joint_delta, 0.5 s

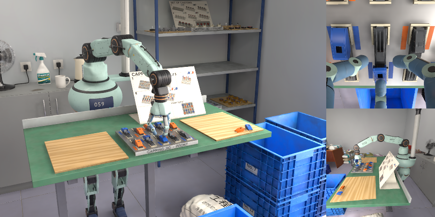R joints -11 68 43 -1 63 -49, 675 130 61, 1 0 -100, 49 87 0, 41, tips 0 -29 147, 25 15 147, -25 14 146. Torso joints 311. Base. Camera 1967 -436 603, -87 39 -29, 41 91 -1

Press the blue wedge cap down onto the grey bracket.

R501523480502500498499t500500500i500500500m502498501
